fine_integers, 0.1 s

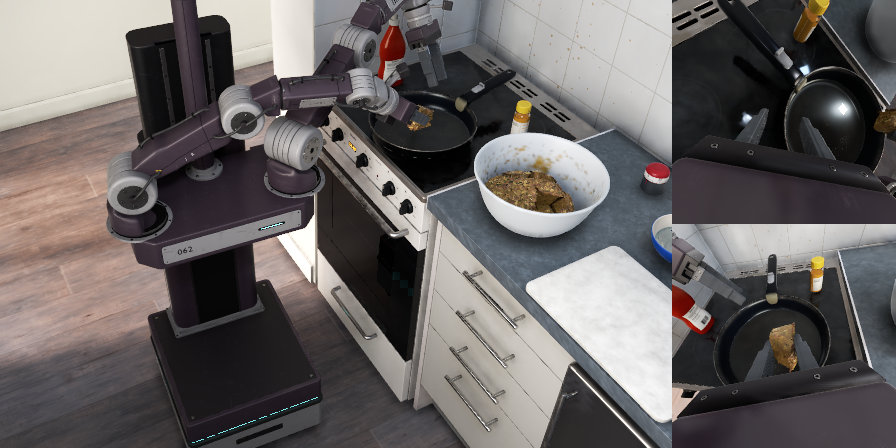R 91 496 112, -26 74 -63, 94 33 1, 32. L -76 650 87, 48 15 -86, 59 -78 20, 54. Camera 1412 -327 1143, -68 31 -67, 41 91 1
9117,49638,11249,-13460,-19088,-6515,3212,-7584,65034,8712,28249,10292,8108,5447

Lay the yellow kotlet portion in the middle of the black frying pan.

9146,49597,11264,-13459,-19083,-6512,3165,-6347,65183,6753,28348,10301,7985,4547
